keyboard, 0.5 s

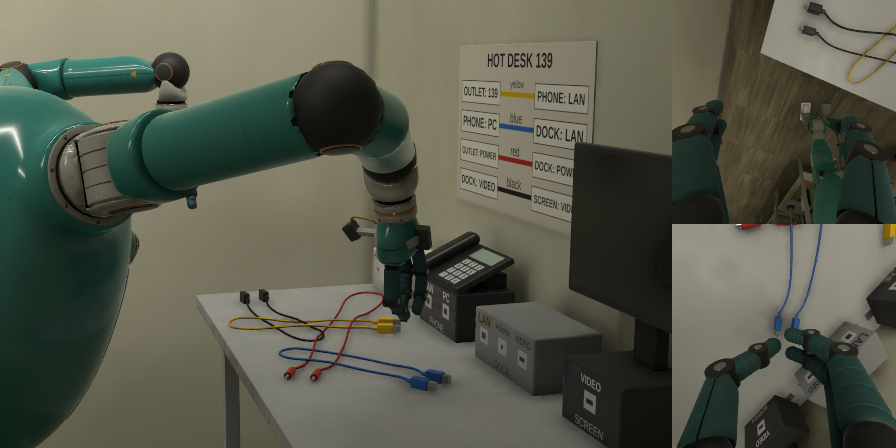R 101 346 1347, 13 95 28, 42 -31 85, 3, tips 0 -12 143, 12 9 145, -12 9 145. L -308 255 1841, 0 100 1, 58 0 -82, 126, tips 0 75 145, 12 -74 147, -12 -74 147. Base. Camera 471, 0 17 99, 100 0 0

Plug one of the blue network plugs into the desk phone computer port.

R> d22 f52 s10 i3 e10 l2 z9 thumb 0 -12 4 index 0 10 4 middle 0 10 4
